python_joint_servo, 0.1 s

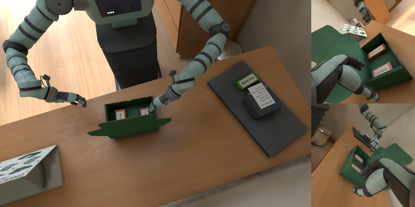R joints 26 63 -10 108 124 -84 -22, 450 -264 152, 9 14 -99, 28 95 16, 29, tips 13 18 105, 18 60 105, 3 60 105. L joints 61 47 -50 93 104 -64 -6, 533 76 127, 4 -12 -99, -33 93 -13, 72, tips 13 3 105, 18 -82 106, 3 -81 106. Torso joints 248. Base. Camera 825 32 983, -34 4 -94, 20 98 -3
right.servo_j([0.453, 1.104, -0.171, 1.884, 2.157, -1.462, -0.388])
right.gripper.move(0.029)
right.move_thumb(0.013, 0.018, 0.105)
right.move_index(0.018, 0.060, 0.105)
right.move_middle(0.003, 0.060, 0.105)
left.servo_j([1.071, 0.823, -0.874, 1.619, 1.813, -1.114, -0.113])
left.gripper.move(0.072)
left.move_thumb(0.013, 0.003, 0.105)
left.move_index(0.018, -0.082, 0.106)
left.move_middle(0.003, -0.081, 0.106)
torso.move(0.248)
base.move(0.000, 0.000, 0.000)

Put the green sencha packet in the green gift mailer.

right.servo_j([0.454, 1.103, -0.173, 1.884, 2.155, -1.462, -0.388])
right.move_middle(0.003, 0.060, 0.106)
left.servo_j([1.011, 0.995, -0.857, 1.720, 1.758, -1.038, 0.014])
left.gripper.move(0.081)
left.move_thumb(0.013, 0.011, 0.103)
left.move_index(0.018, -0.089, 0.104)
left.move_middle(0.003, -0.089, 0.105)
base.move(0.000, 0.000, 0.001)
